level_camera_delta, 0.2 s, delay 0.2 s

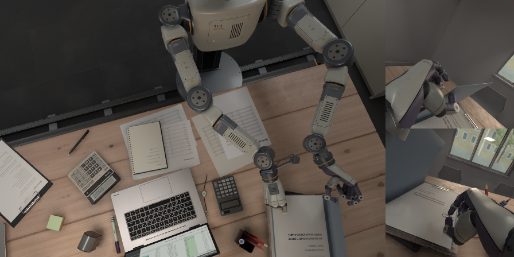R 357 1071 -17, 40 83 -39, -1 -42 -91, 0, tips 17 35 107, 19 54 108, 7 45 62, -10 43 56, -22 42 51. L 506 927 -15, -12 25 -96, -95 26 18, 19, tips 17 -23 106, 17 -70 107, 6 -43 74, -10 -40 66, -21 -39 59. Camera 1905, 0 96 26, 100 0 0

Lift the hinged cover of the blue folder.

R504525495t501504497i500497498m500499504r500499501l501499501 L500500500i500501500m500500500r499500500l500500500
